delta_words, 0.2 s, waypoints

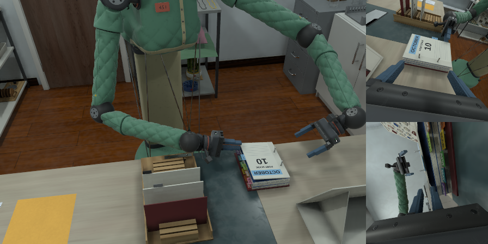R 203 939 1027, 99 15 3, -15 99 -2, 18. L 454 885 964, -84 54 -10, -12 0 99, 110. Base. Camera 1012, -2 62 79, 100 3 0

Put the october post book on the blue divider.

R left 24 up 6 near 3 tipaway 0 L right 0 tipaway 0 B500500500
